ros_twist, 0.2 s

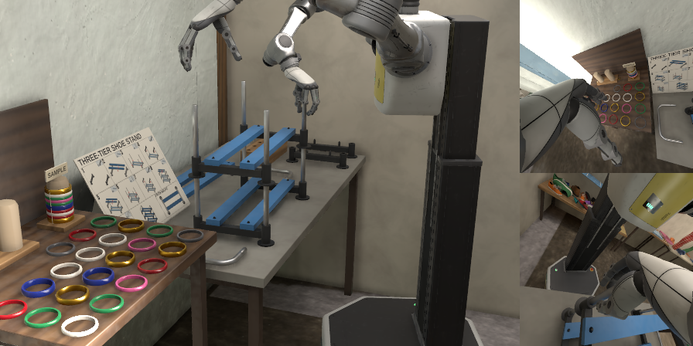R 345 -216 320, 3 0 -100, -76 65 -2, 29, tips 15 27 134, 26 72 135, 7 73 135, -11 45 68. L 572 434 581, -14 -5 -99, -94 -31 14, 104, tips 9 10 133, 25 -112 135, 6 -113 135, -11 -113 131. Base. Camera 356 2009 809, 6 -95 -31, -100 -7 0

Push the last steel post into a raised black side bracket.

right_twist: {linear: {x: 0.000, y: 0.000, z: 0.000}, angular: {x: 0.00, y: 0.00, z: 0.00}}
right_gripper: {position: 0.029}
right_thumb: {thumb_x: 0.000, thumb_y: 0.000, thumb_z: 0.000}
right_index: {index_x: 0.000, index_y: 0.000, index_z: 0.000}
right_middle: {middle_x: 0.000, middle_y: 0.000, middle_z: 0.000}
right_ring: {ring_x: 0.000, ring_y: -0.004, ring_z: 0.005}
left_twist: {linear: {x: 0.000, y: 0.000, z: 0.000}, angular: {x: 0.00, y: 0.00, z: 0.00}}
left_gripper: {position: 0.104}
left_thumb: {thumb_x: 0.000, thumb_y: 0.000, thumb_z: 0.000}
left_index: {index_x: 0.000, index_y: 0.000, index_z: 0.000}
left_middle: {middle_x: 0.000, middle_y: 0.000, middle_z: 0.000}
left_ring: {ring_x: 0.000, ring_y: 0.000, ring_z: 0.000}
cmd_vel: {linear: {x: 0.000, y: 0.000}, angular: {z: 0.00}}
